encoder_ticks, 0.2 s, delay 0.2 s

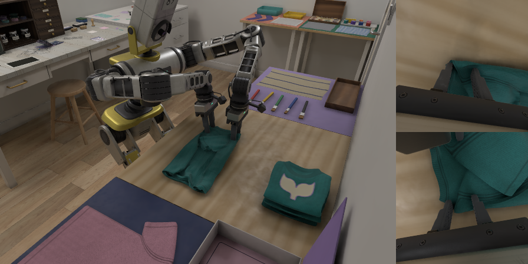R joints 107 0 -101 110 -89 75 -85, 313 77 17, 19 3 -98, 26 -97 2, 38. L joints 115 30 -119 105 -72 70 82, 420 110 16, -1 -1 -100, 26 -96 1, 37. Torso joints 241. Base. Camera 951 -683 660, -56 61 -56, 73 68 1
3265,2043,893,3300,1037,2907,1078,38,3352,2387,695,3241,1234,2841,2976,37,241,0,0,2048

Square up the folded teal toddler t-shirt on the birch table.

3260,2050,890,3306,1030,2897,1080,32,3348,2386,693,3238,1236,2843,2977,31,241,0,0,2048
